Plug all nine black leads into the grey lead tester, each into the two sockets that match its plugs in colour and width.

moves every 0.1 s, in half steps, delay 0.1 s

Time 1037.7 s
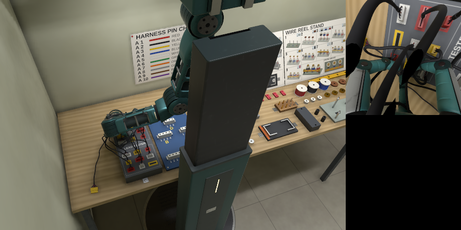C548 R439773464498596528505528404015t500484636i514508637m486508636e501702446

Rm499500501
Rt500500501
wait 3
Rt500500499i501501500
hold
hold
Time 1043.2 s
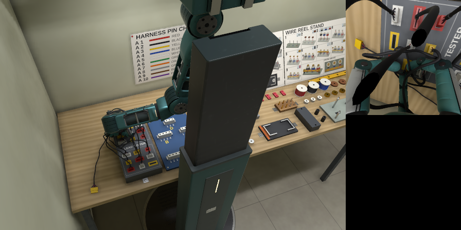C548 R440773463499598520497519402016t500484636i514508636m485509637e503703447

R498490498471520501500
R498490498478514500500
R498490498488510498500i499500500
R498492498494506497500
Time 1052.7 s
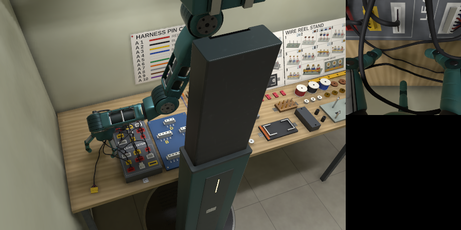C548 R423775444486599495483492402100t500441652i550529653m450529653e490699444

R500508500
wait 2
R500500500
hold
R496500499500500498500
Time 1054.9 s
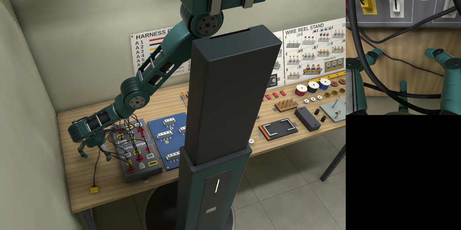C548 R418778442504600501482502402100t500442653i551529652m450529653e467686437

R503480505496496511500
R504490503497496506500t500499500
R500498502
R498500500500500500500i500500501
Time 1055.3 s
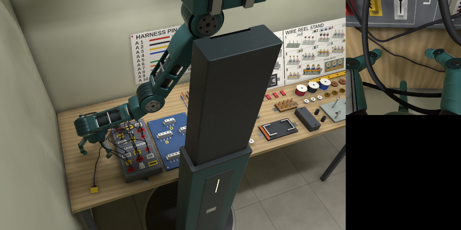C548 R418774443496600499484498401100t500442652i550529652m450529653e478694441

hold
hold
hold
hold
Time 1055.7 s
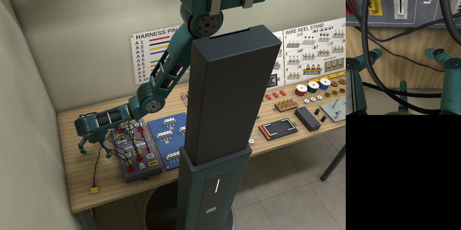C548 R418774443496600499484498401100t500441652i551529653m450529653e478694441

R500498500t500493500i506503500m495503500
R500494502500500498500t500486500i512507500m490506500
R500490502501500496500t500482499i516509499m488507500
R502488502t500485498i514508498
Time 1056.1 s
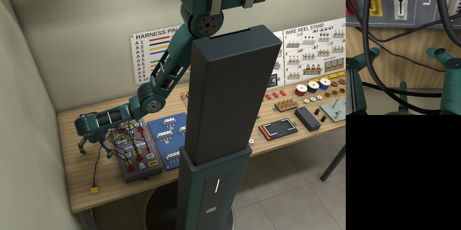C548 R418774443496600499484498401113t500434653i556532653m445532653e478694441

R502488502500500498500t500491498i509505498
R502488502t500495499
R500488502503500496500
R500488502t500499500i499500500
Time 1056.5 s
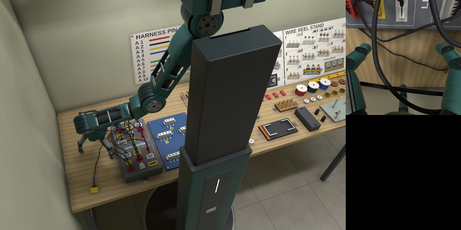C548 R419771443497600499484498401139t500420651i569540651m437536653e479694441

R498488500t500505501i497498501m502499500
R500488500t500515503i487492504m511494502
R500486502501498496500t500523503i476486504m522488502
R498486502t500526501i468482502m529483500
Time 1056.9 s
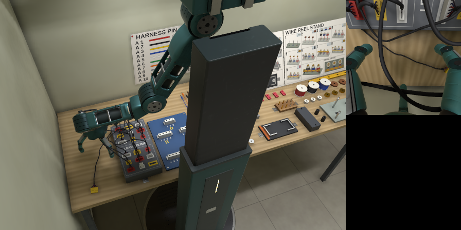C548 R419769443498600500484499401129t500426653i565538653m440535653e479695441

R496486499t500516500i479488500m520489499
R498486500t500509498i491495497m508495497
R498486500502500498500t500506498i498499497m502499498
R498488502i501501497m499501498
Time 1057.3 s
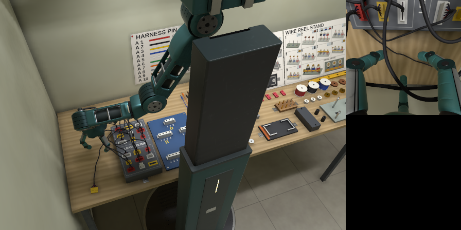C548 R419767444500600499484499401071t500451654i537521654m466520653e479695441

R498486502t500508499i497498499m503498499
R498486502i498499500m502499499
R496484499t500503498i499500500m501499498
R494484499t500499499i501501500m499501498
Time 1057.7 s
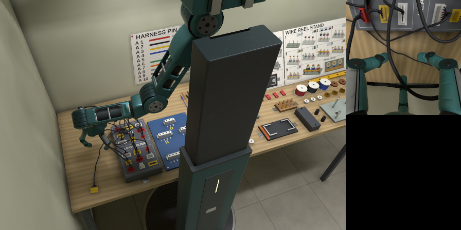C548 R420764444500600500484500401062t500460652i535520652m468519651e480695441

R498502500500500500500i502501500m498501499
Rt500498499m498501499
hold
R498500500
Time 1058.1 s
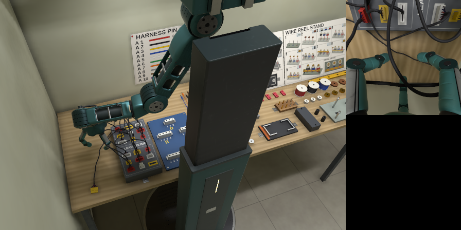C548 R420764444499600499483499401064t500460650i536521652m467519649e480695442

Rt500500499
Rm500500499
R500498500500500498500
hold
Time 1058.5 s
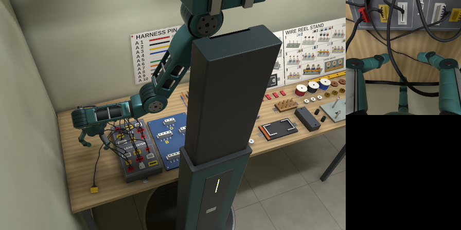C548 R419764444500600500484500401064t500460649i536521652m466520648e480695441

R498500500502498498500t500499500
R502504502503498494500t500491503i508505502m492505503
R507510505503500492500t500472506i523513503m476514507
R509514506503500492500t500463504i530517501m468518505
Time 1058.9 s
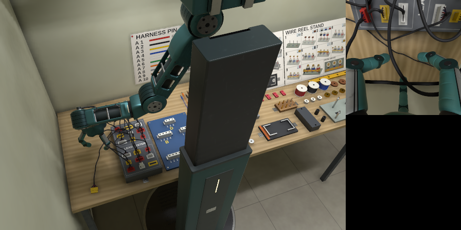C548 R420765444502600501484501401068t500458650i538522653m464521649e479694441

R509512504503500494500t500469499i529517497m471517500
R506506501501500496500t500480497
R504502501t500490498i507504498
Rt500496499
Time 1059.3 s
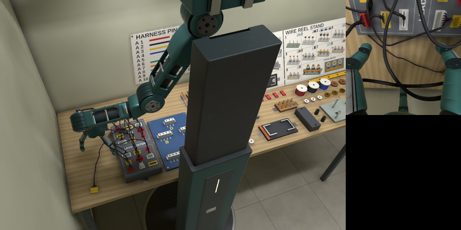C548 R421767445506600503484503401148t500418653i572541653m430541653e477694441

hold
Rt500502500
hold
hold
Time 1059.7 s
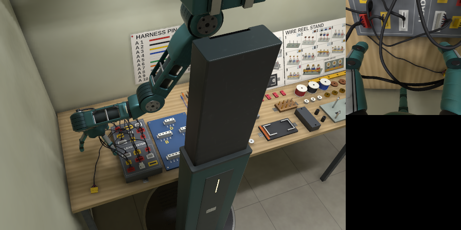C548 R422767445506600502484503401148t500416652i573542652m428542652e478694441

hold
hold
R500500500
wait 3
R500498500
R498494500
R498490500500500502500
R498488500
R498488500500500502500
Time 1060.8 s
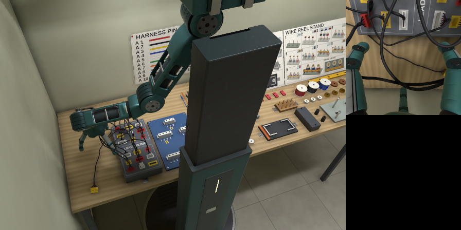C548 R421766445506600502484503401148t500416652i573542652m428542652e478694441

R498488500500500502500
R498488500500500502500
R498490500500500502500
R498490500500500502500
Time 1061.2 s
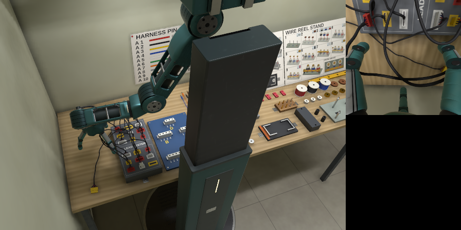C548 R421763445504600502484502401148t500416652i573542652m428542652e479694441

R498488500500500502500
R498488502500500502500
R498488502500500502500
R498488500
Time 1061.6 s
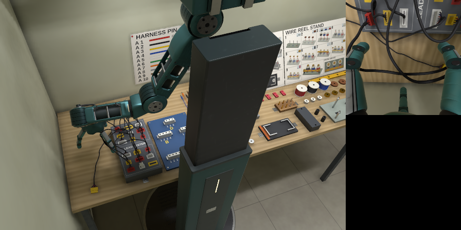C548 R420761445502600501484502401148t500416652i573542652m428542652e480695441

R498488500500500502500
R498488500t500499500
R498488500500500502500
R498486500i500500501
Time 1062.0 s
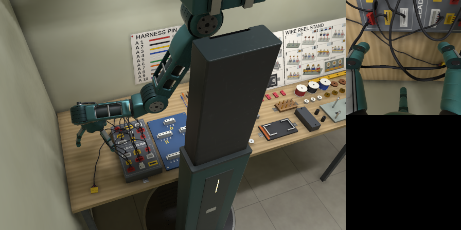C548 R420759445501600501484501401148t500416653i573542652m428542652e481695442

R500488500500500500500
R500490500500500502500
R500490502498498502500t500501500i499500500
R498490502497498504500
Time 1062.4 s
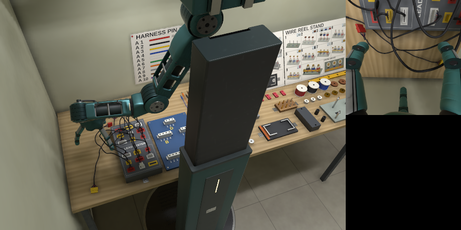C548 R420756445499600501484500401148t500415652i574542653m428542652e481696442

R498488500
R498488500499500504500
R498488500499498504500
R498490500499498504500
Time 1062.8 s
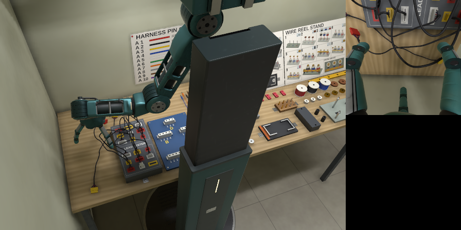C548 R419754445497600499485499401148t500416652i573542653m428542652e483696442

R498490500
R498488500497500504500
R500488500497500504500
R502490502499500504500
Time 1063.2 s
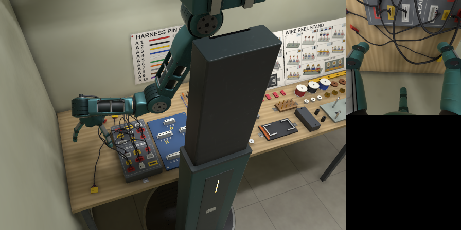C548 R418751445494600498486497401148t500416652i573542653m428542652e484697443

R500490502499498504500
R500488502499498504500
R500488502499498504500
R500488502497500504500
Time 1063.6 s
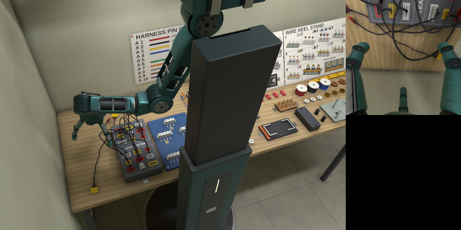C548 R418749445491600497487496401148t500416652i573542653m428542652e485697443

R500490502497500504500
R500490502499498504500
R502488502499498504500
R502490502499500504500
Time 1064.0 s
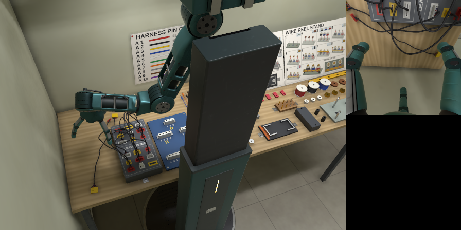C548 R418746445488599496488495401148t500416652i573542653m428542652e487698444

hold
R500498500
hold
hold
